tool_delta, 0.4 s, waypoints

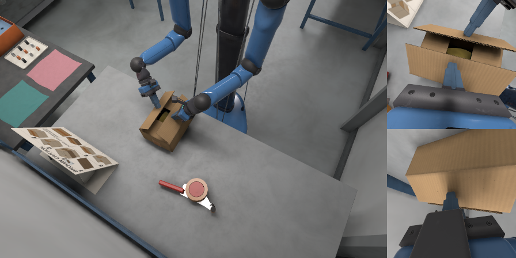R -238 1076 649, 34 72 -61, 65 29 70, 0. L -148 1074 582, -63 77 11, 35 16 92, 0. Base. Camera 1239, -4 90 43, 100 5 0

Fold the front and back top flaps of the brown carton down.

R489503506500500500500 L511502507500500500501 B500500500
